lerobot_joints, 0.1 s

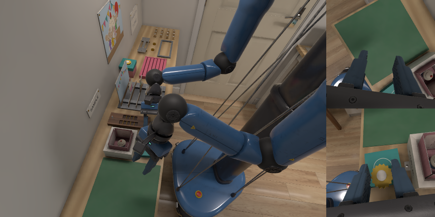R joints -13 -4 95 45 -78 104, 418 23 96, 6 72 -69, 100 -9 0, 37. L joints -16 -6 122 -22 -99 -132, 449 198 190, 35 29 -89, 63 -78 0, 44. Torso joints 782. Base. Camera 434 403 724, -9 -62 -78, -100 6 7
{"right_j1.pos": -13.4, "right_j2.pos": -3.6, "right_j3.pos": 94.8, "right_j4.pos": 44.9, "right_j5.pos": -77.5, "right_j6.pos": 103.5, "right_grip.pos": 39, "left_j1.pos": -15.9, "left_j2.pos": -5.7, "left_j3.pos": 122.2, "left_j4.pos": -22.4, "left_j5.pos": -99.3, "left_j6.pos": -132.2, "left_grip.pos": 47, "t1.pos": 782.1, "forward.pos": 0.0, "left.pos": 0.0, "turn_left.pos": 0.0}

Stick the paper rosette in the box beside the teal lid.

{"right_j1.pos": -13.4, "right_j2.pos": -3.7, "right_j3.pos": 94.9, "right_j4.pos": 44.9, "right_j5.pos": -77.5, "right_j6.pos": 103.5, "right_grip.pos": 39, "left_j1.pos": -12.8, "left_j2.pos": -13.1, "left_j3.pos": 130.2, "left_j4.pos": -27.4, "left_j5.pos": -94.3, "left_j6.pos": -134.3, "left_grip.pos": 47, "t1.pos": 782.1, "forward.pos": 0.0, "left.pos": -0.1, "turn_left.pos": 0.0}
